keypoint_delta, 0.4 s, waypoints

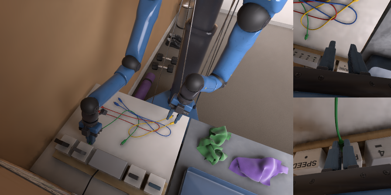R -249 840 326, -13 94 -31, 92 0 -39, 11. L 147 749 405, -28 93 -25, 90 16 -41, 29. Base. Camera 1656, 2 82 57, 100 -3 0

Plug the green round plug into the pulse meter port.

R496500491510500494490500502 L500500499500501500500501501 B500500500
